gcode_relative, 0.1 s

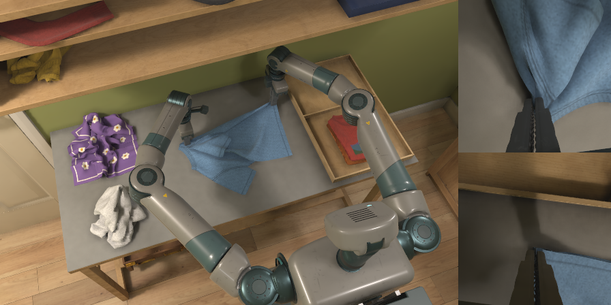R 799 -102 835, -1 0 -100, -100 1 1, 3. L 733 288 818, -1 0 -100, -100 0 1, 4. Base. Camera -106 368 2191, 47 -14 -87, -30 -95 -1

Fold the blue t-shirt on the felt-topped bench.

T1 G91 G1 X0.4 Y-0.7 Z-1.3 A-0.2 B0.0 C0.6 S0.6
T2 G91 G1 X0.0 Y0.0 Z0.0 A0.0 B0.0 C0.0 S1.9
